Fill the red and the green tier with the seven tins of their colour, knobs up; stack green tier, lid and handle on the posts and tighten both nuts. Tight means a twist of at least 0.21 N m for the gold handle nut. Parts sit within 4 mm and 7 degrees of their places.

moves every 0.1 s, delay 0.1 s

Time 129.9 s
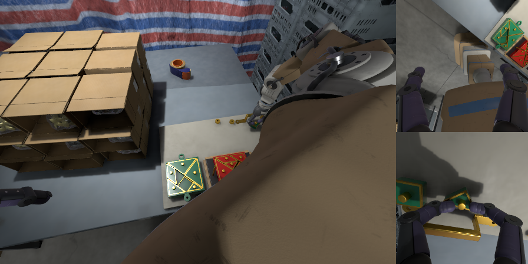C556 R578674378500600500406500467018t500483630i500517630e579555347 L433558249500600500567500574126t500575646i500426647e402487204 E452556

Rt500503500i500495500
Rt500502500i500495500
Rt500503500
Rt500500499i500498499
Rt500502497i500495496
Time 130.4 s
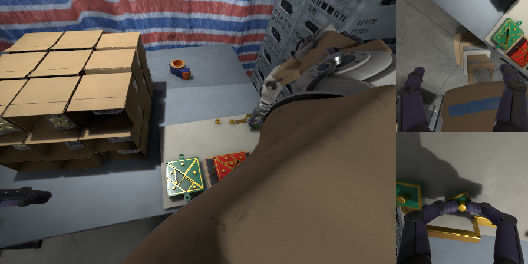C556 R578674378500600500406500467009t500487630i500513631e579555347 L433558249500600500567500574126t500575646i500426647e402487204 E452556

Rt500504496i500491494
Rt500505497
R500495499t500506498i500491496
R500481499
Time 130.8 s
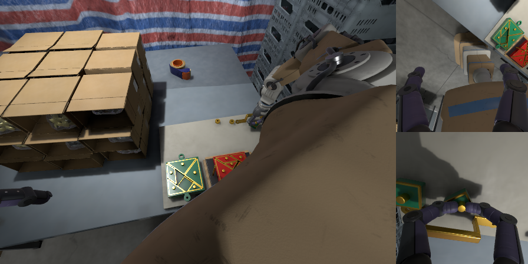C556 R578674378500600500406500467008t500487629i500511629e579555347 L433558249500600500567500574126t500575646i500426647e402487204 E452556

R499466498500499500500
R495461493500494500500
R487467488500488500500
R474478479500484500500
